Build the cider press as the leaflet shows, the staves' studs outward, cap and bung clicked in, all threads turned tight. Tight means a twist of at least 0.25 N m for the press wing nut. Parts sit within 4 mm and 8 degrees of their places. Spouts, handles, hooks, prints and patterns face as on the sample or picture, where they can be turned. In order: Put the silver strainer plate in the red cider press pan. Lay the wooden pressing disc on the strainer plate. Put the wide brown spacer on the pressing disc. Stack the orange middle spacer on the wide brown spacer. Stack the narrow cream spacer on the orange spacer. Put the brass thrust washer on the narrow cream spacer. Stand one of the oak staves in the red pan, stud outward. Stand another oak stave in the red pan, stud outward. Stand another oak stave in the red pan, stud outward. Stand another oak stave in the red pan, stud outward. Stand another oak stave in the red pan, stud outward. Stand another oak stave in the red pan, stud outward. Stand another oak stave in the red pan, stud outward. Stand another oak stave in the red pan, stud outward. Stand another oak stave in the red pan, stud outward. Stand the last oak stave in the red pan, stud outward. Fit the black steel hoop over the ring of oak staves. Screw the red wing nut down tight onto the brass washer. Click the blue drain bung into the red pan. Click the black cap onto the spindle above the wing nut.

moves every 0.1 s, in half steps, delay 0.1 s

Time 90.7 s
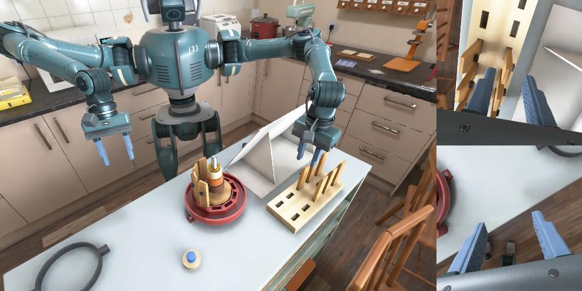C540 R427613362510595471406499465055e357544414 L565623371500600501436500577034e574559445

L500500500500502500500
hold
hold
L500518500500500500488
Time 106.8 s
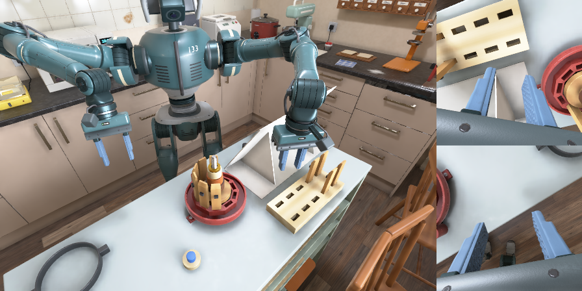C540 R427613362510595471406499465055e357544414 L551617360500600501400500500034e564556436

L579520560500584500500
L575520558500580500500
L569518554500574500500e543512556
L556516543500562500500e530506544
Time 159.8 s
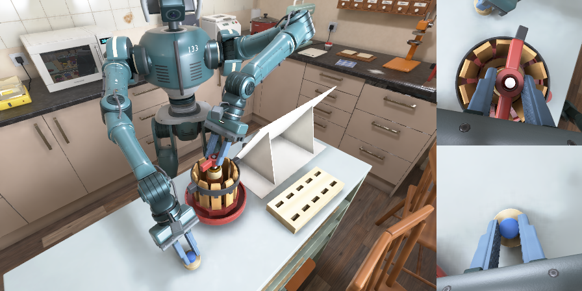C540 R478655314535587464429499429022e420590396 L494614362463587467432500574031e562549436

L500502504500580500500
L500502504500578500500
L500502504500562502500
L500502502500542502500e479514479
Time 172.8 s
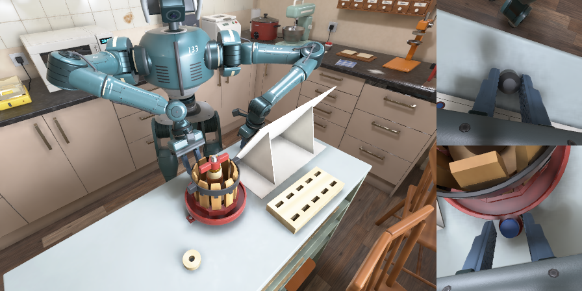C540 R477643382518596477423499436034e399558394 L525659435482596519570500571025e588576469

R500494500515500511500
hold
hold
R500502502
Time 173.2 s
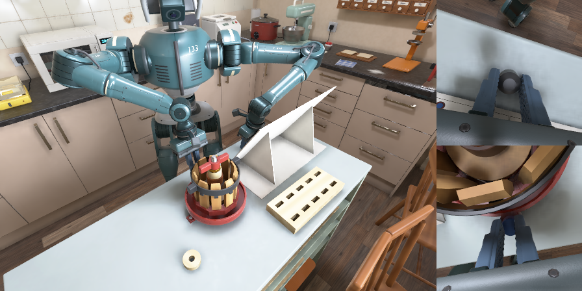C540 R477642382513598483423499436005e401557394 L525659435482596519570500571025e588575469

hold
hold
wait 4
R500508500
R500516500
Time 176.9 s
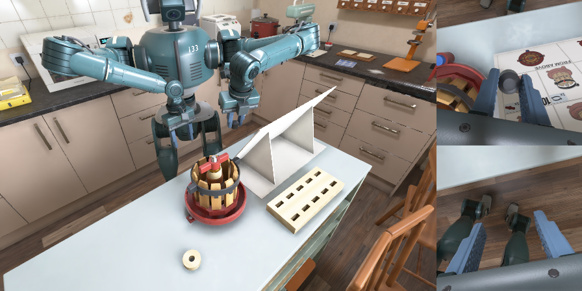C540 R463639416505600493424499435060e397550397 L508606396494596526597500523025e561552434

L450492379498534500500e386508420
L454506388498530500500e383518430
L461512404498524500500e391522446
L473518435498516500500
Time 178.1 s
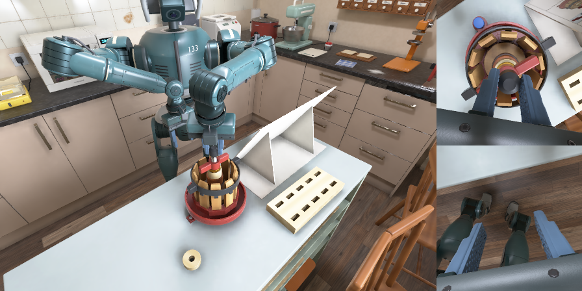C540 R463639416505600493424499435060e397550397 L495607364502597526600500492025e529557416

L500518498
L500520498
L500518498500500500511
L500510500
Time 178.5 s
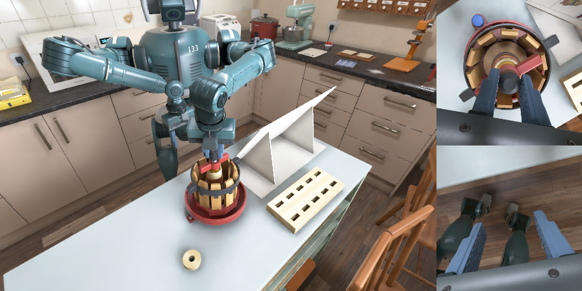C540 R463639416505600493424499435060e397550397 L495611364502597526600500492025e529559416

L500508500
hold
L500498500
L500486500
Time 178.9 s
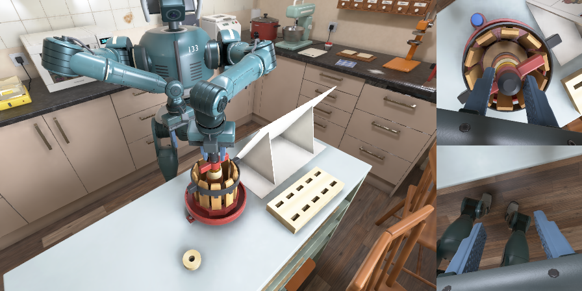C540 R463639416505600493424499435060e397550397 L495612364502597526600500492036e529559416

L500478500494500500500
L500476498480500501500
L500478498468498502500
L500482498468500502500
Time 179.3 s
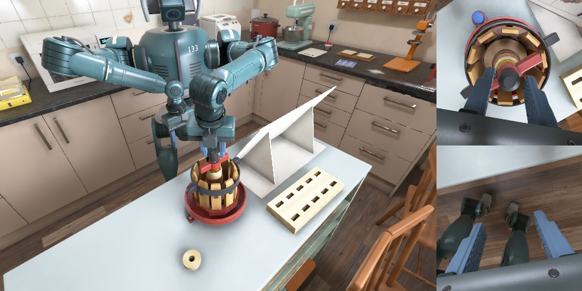C540 R463639416506600493424500435060e397550397 L495609364502598520600500492036e532556417

L500488498474500503464
L498494498486500501500
hold
L500500500
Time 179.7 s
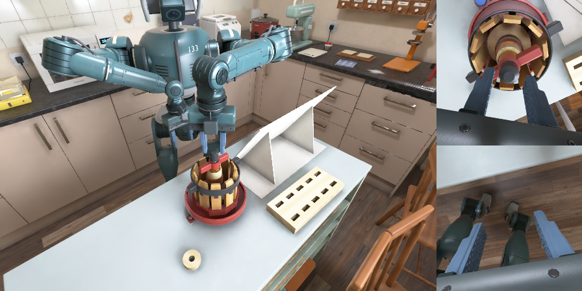C540 R463639416505600493424500435060e397550397 L495606363500600501600500492036e541552422

L500500500500500500500
hold
hold
hold
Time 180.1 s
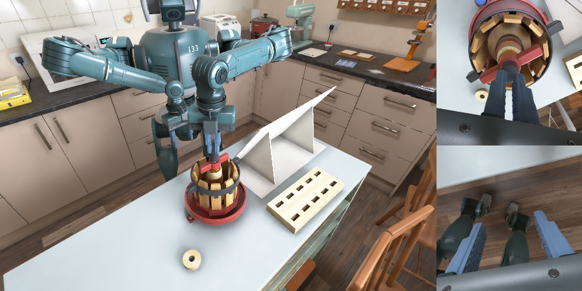C540 R463639416505600493424499435060e397550397 L495606363500600501600500492000e541552422

L500502500
L500510500
L502520500
L502528500
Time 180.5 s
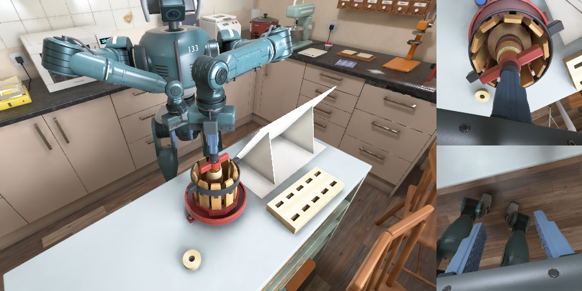C540 R463639416505600493424499435060e397550397 L495607363500600501600500492000e541553422

L502538500
L502550500
L502560500
L502562500
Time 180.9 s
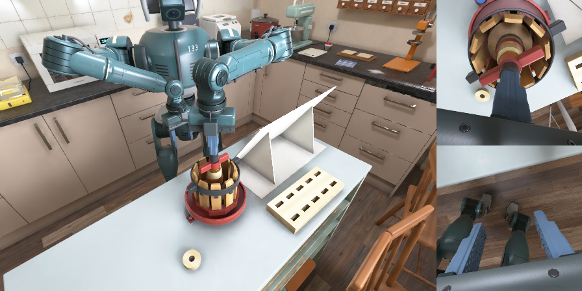C540 R463639417506600492424499435060e397550397 L495607363500600498600500493000e542553422

L502564500
hold
hold
L502544500
L502522500506502498540e498500500
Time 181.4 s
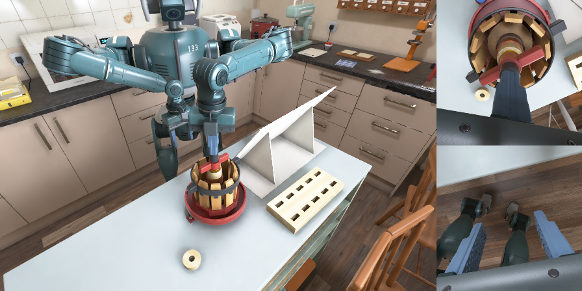C540 R463639417506600492424499435060e397551397 L495607363500600499600500493000e542554422

L504500504504502500540
L507482512502500500540
L520474539500500500540
L533478568500500500539
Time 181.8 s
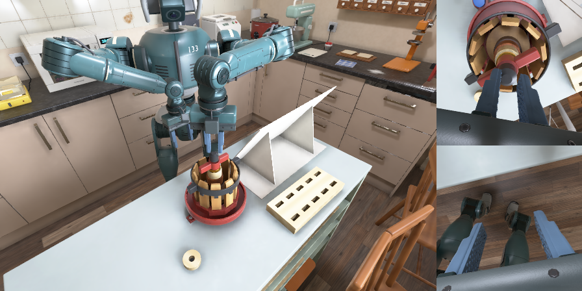C540 R463639416506600493424500435060e397550397 L497604367500600501600500492030e545551424

L547486592
L557488609
L558486617e590488585
L558486619e582492590
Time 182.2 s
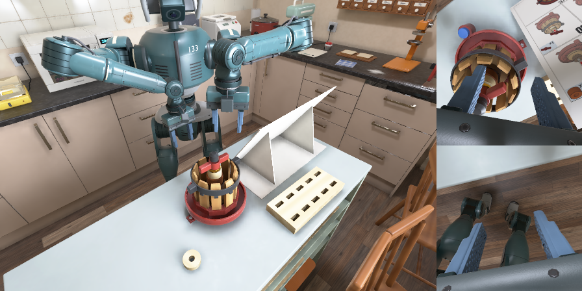C540 R463639416506600493424500435060e397550397 L508601389500600500600500492060e564548439

L554488613e574504588
L551490601e560510581
L538492576
L524496549
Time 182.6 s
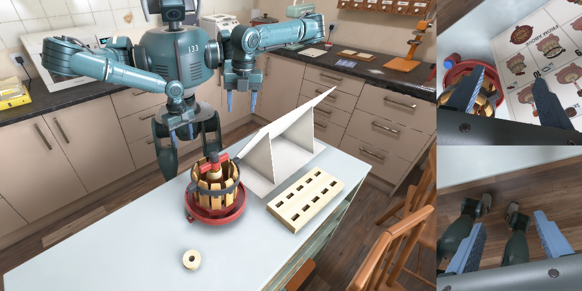C540 R463639416505600493424500435060e397550397 L518599410500600500600500492060e577550456

L511498523
hold
hold
L500500500
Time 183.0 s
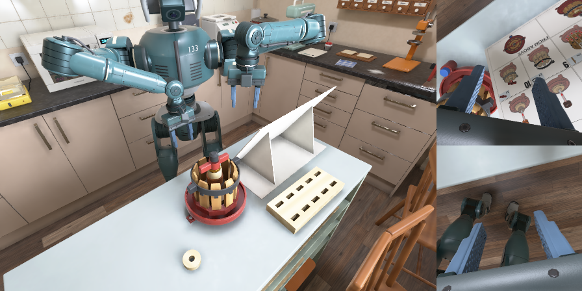C540 R463639416505600493424500435060e397550397 L520599413500600501600500492060e579550458

hold
hold
hold
hold
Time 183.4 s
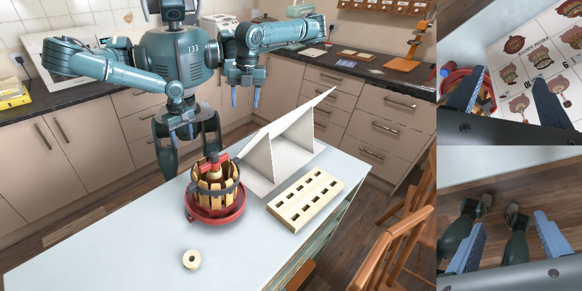C540 R463639416505600493424499435060e397550397 L520599413500600501600500492060e579550458

hold
hold
hold
hold
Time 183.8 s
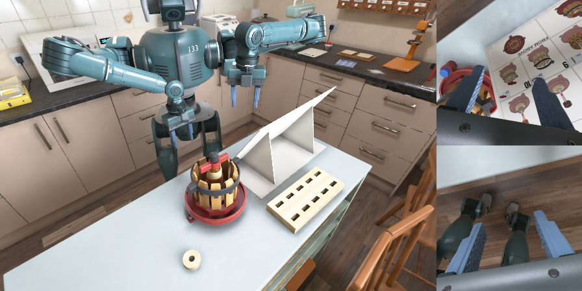C540 R463639416505600493424499435060e397550397 L520599413500600501600500492060e579550458

done
